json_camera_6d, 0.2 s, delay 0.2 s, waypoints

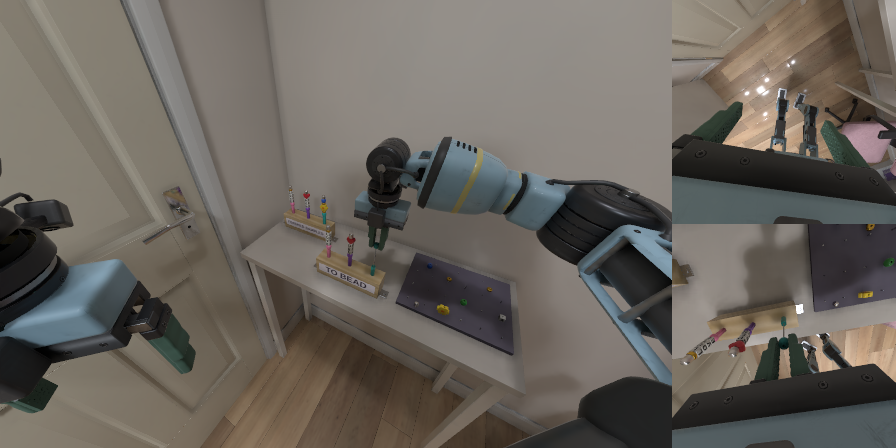R 100 46 548, 0 80 59, 89 27 -37, 14. L -211 143 212, 0 80 60, 97 -15 21, 110. Base. Camera 1339, 0 -80 -60
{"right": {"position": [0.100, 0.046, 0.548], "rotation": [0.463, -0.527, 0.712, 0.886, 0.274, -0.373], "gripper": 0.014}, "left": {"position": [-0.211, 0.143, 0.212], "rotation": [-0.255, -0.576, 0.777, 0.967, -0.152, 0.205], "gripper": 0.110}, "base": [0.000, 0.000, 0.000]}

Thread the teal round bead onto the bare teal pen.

{"right": {"position": [0.100, 0.056, 0.555], "rotation": [0.463, -0.527, 0.712, 0.886, 0.275, -0.373], "gripper": 0.009}, "left": {"position": [-0.211, 0.143, 0.213], "rotation": [-0.255, -0.576, 0.777, 0.967, -0.152, 0.205], "gripper": 0.110}, "base": [0.000, 0.000, 0.000]}
